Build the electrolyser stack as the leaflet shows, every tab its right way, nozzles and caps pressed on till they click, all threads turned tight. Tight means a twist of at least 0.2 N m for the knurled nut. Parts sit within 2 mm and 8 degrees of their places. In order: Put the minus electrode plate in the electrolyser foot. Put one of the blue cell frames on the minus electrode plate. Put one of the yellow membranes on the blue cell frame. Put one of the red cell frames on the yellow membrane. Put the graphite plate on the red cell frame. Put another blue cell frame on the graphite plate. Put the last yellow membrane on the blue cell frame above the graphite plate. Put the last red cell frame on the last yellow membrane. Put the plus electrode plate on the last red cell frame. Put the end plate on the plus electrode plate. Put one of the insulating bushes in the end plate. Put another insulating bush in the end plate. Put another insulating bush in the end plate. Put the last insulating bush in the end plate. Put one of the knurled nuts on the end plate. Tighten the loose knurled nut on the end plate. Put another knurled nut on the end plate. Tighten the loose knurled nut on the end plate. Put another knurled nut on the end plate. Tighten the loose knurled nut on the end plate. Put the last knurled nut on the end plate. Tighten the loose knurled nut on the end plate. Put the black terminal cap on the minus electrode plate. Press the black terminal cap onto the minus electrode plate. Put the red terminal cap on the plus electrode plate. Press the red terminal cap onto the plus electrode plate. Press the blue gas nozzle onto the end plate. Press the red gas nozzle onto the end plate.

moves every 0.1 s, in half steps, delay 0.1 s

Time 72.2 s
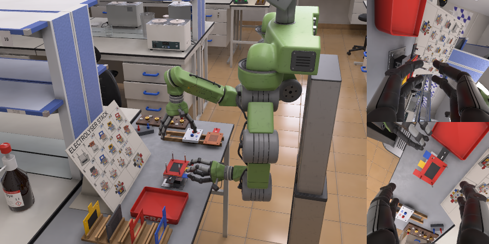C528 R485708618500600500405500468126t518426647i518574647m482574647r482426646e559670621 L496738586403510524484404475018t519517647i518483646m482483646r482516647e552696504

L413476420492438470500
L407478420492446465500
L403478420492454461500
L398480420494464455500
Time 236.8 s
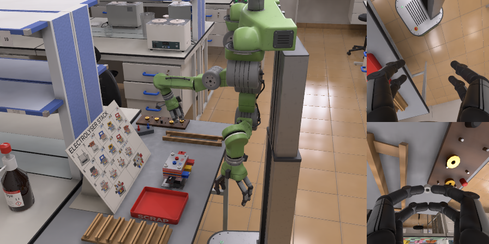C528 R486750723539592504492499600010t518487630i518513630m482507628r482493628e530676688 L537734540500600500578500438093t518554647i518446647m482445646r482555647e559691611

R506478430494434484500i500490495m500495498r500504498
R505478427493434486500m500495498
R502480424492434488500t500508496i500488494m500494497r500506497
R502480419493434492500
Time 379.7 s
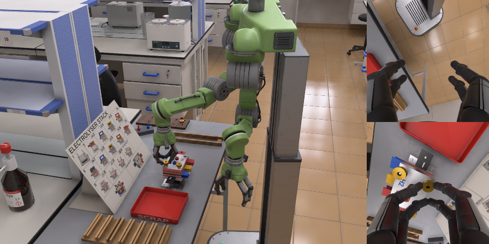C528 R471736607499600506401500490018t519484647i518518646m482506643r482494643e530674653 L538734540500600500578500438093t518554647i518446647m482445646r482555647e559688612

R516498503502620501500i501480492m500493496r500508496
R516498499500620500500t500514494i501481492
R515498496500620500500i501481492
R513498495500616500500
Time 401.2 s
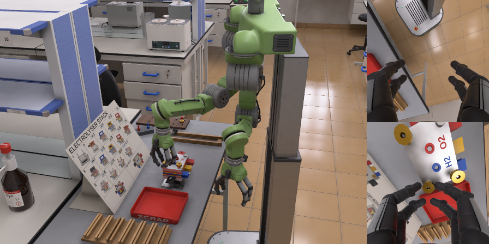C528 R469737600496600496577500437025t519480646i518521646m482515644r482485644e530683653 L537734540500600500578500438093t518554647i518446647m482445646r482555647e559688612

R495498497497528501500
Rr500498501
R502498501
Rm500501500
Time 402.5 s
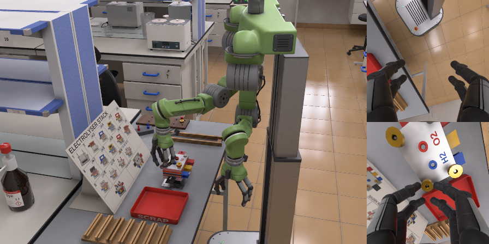C528 R468736600495600495571500429020t519481646i518517646m482508644r482491644e530683653 L537734540500600500578500438093t518554647i518446647m482445646r482555647e559688612

R499498502500512500500m500477485r500523486
R498498504499526502500m500477486r500523487
R497498505499544502500
R498498508498558499500
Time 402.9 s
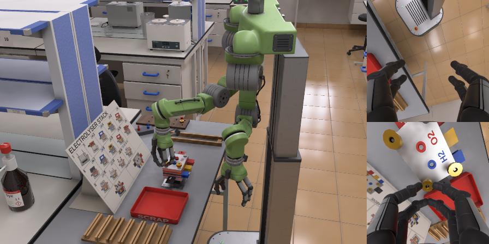C528 R468737600494600496564501423018t519483646i518516646m482504642r482494642e530683653 L537734540500600500578500438093t518554647i518446647m482445646r482555647e559688612

R498498510498564499500
R498498510500564500500
R501498498500490500500
hold
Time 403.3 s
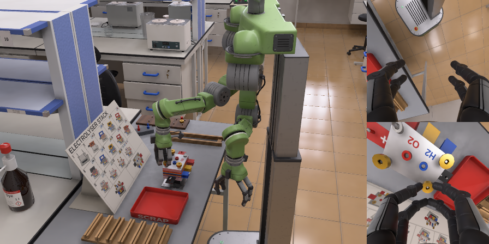C528 R468737602493600498525500403017t518483645i518516646m482505642r482495642e530681653 L538734540500600500578500438093t518554647i518446647m482445646r482555647e559688612

hold
hold
hold
hold
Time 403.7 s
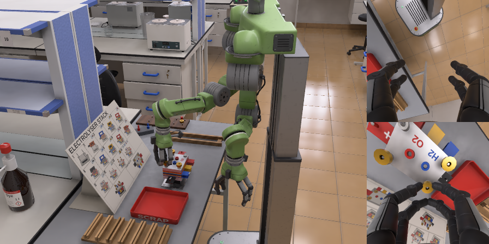C528 R468737602494600497540500408016t519483646i518516645m482505642r482495642e530681653 L538734540500600500578500438093t518554647i518446647m482445646r482555647e559688612

R500500500500500500500
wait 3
Rt499520491i500472486m500480489r500519489
Rt500509497i500487496m500491496r500509496
Rt500499500i500500501m500501500r500499500
Ri500501500m500502500r500498500
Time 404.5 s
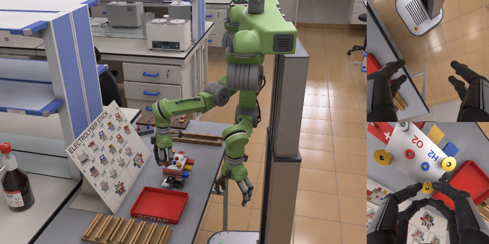C528 R468737602494600497539500408017t519483646i518516646m482505643r482494643e530681653 L538734540500600500578500438093t518554647i518446647m482445646r482555647e559688612

Rt500499500i500501500m500503500r500497500
Rt500499500i500502499r500497500
Rt500496499i500504499m500505500r500495500
Rt500494500i500506500m500512502r500489502
Rm500513503r500488503
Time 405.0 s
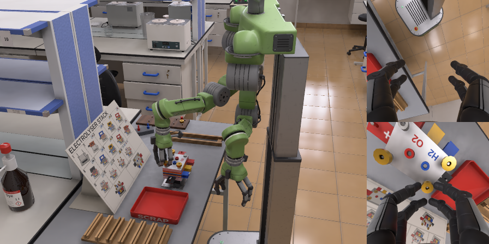C528 R468737601494600497540500408023t519480646i518519646m482509643r482490643e530681653 L537734540500600500578500438093t518554647i518446647m482445646r482555647e559688612

Rt500498501i500502501
Rt500501501m500506502r500494502
R499488502
R497476503499498502500
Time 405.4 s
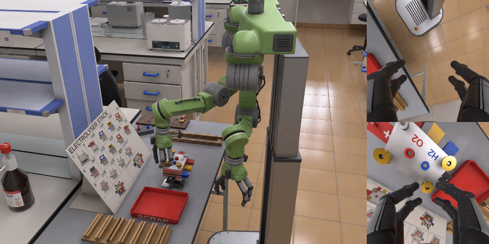C528 R468737601494600497540500408032t519476646i518523646m482521646r482479646e530681653 L537734540500600500578500438093t518554647i518446647m482445646r482555647e559688612

R499470517499488502500m500501500
R501472540499478497500m500501500
R503478570499468493500
R506486597500462491500r500499500
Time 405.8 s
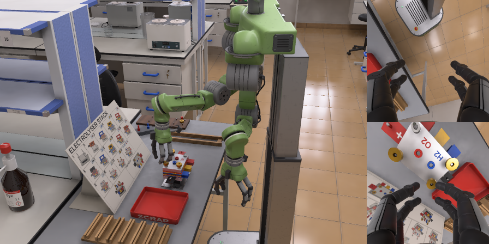C528 R467731607495600496550499413030t519477647i518523646m482523647r482477646e532680657 L537734540500600500578500438093t518554647i518446647m482445646r482555647e559688612

R507496613502464490500
R507506622506470487500
R507514622508474488500
R508518621508478488500
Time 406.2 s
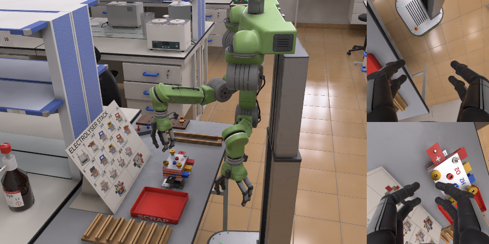C528 R469730628502600496568496427030t519477647i518523646m482523647r482477646e535680664 L537734540500600500578500438093t518554647i518446647m482445646r482555647e559688612

R510520621508480488500
R512520622509484486500
R512520622509486486500
R514522623508488488500
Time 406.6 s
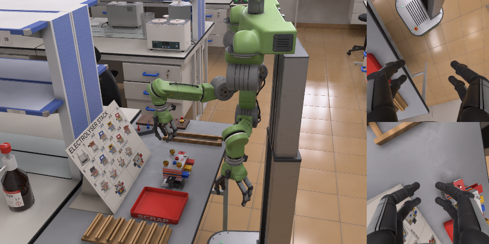C528 R471734653511599501577492437030t519477647i518523646m482523647r482476646e538682671 L537734540500600500578500438093t518554647i518446647m482445646r482555647e559688612

R514522623507490490500
R514522621507490490500
R516522622506490492500
R518522623503492493500
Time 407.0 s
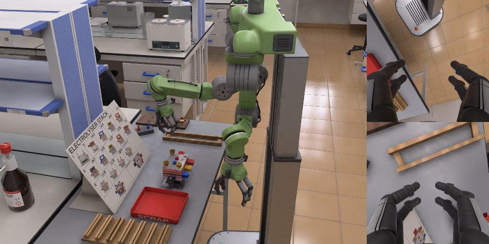C528 R473739679519598506581488443030t519477647i518523646m482523647r482476646e538684675 L537734540500600500578500438093t518554647i518446647m482445646r482555647e559688612

R521520622500494496500
R521520622498494499500
R523520621497494507500
R528522621492494516500
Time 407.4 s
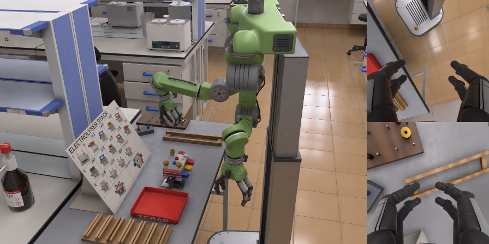C528 R477743705522597505584484448030t519477647i518523646m482523647r482476646e537688681 L537734540500600500578500438093t518554647i518446647m482445646r482555647e559688612

R530524611489494524500
R530524598488492530500
R525522573489492528500
R517518550492494523500
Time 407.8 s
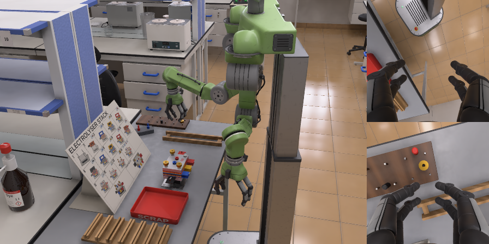C528 R482748728507600497588493453030t519477647i518523646m482523647r482476646e541695686 L537734540500600500578500438093t518554647i518446647m482445646r482555647e559688612

R508510526496496514500
hold
hold
hold
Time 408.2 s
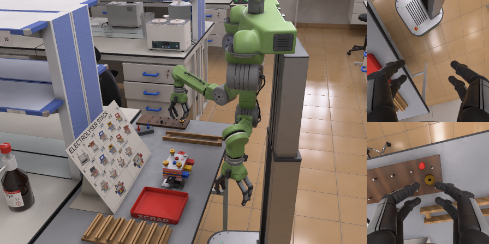C528 R484751735496600492590500456030t519477647i518523646m482523647r482476646e543697688 L538734540500600500578500438093t518554647i518446647m482445646r482555647e559688612

hold
hold
R502500496
hold
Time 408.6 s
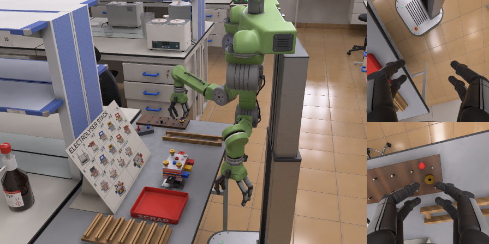C528 R484751735496600493590500456030t519477647i518523646m482523647r482476646e543697687 L537734540500600500578500438093t518554647i518446647m482445646r482555647e559688612

hold
R505510498e504492495 Le501488503
R509520500503502499500e507496494
R509526500
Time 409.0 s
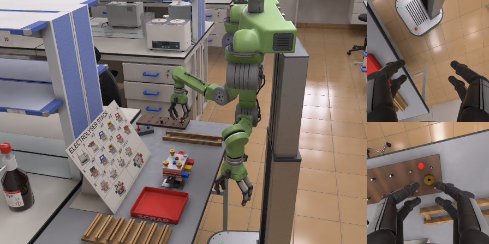C528 R485753735497600493590500456030t519477647i518523646m482523647r482476646e543697687 L537734540500600500578500438093t518554647i518446647m482445646r482555647e559687612

R504524500
R503520499500502500500
R503516499
R501510498
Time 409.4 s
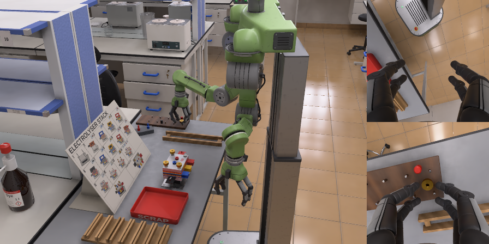C528 R486758735497600494589500455030t519477647i518523646m482523647r482476646e544698686 L537734540500600500578500438093t518554647i518446647m482445646r482555647e559687612

hold
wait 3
Rt500503500i500497500m500497500r500502500
Rt500505500i500495500m500495500r500508500
Rt500505500r500510500
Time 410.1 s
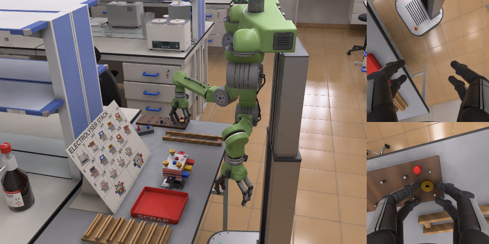C528 R486759735497600494589500454029t519477647i518523646m482523647r482477646e544698686 L537734540500600500578500438093t518554647i518446647m482445646r482555647e559687612

Rt500505500i500495500m500495500r500505500
Rt500501500i500495500m500495500r500504500
Ri500500499m500495500r500502500
Rt499510496i500487495m500489495r500512495
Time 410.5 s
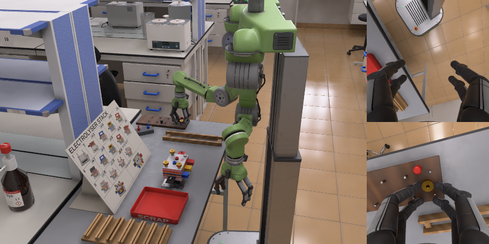C528 R486759735497600494589500454021t519481647i518519647m482517647r482484646e544698686 L537734540500600500578500438093t518554647i518446647m482445646r482555647e559687612

Rt499519492i500476489m500479489r500523489
Rt500523489i500469485m500474485r500527485
Rt500521491i500470486m500482491r500518490
Ri500471486m500483492r500517491
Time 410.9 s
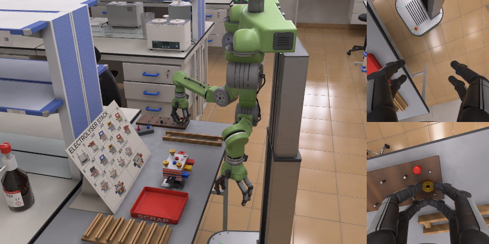C528 R486759735497600494589500454018t518484646i518518646m482506642r482496642e544698686 L537734540500600500578500438093t518554647i518446647m482445646r482555647e559687612

Ri500472487m500484493r500516492
Rt500519491m500485492r500515492
R501496498t500518492i500474488m500486493r500514492
R500484500t500517493i500475489m500487494r500513493
